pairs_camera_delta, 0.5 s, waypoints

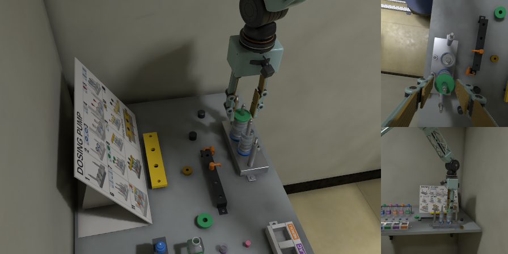R 156 -49 1072, -4 68 73, -98 13 -17, 59. Base. Camera 885, 4 -68 -73

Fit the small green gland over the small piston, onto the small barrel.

position x=-10 y=-13 z=-60 rotation rx=+0.0 ry=+0.0 rz=+0.0 grip=-1 | base forward=+0 left=+0 turn_left=+0.0
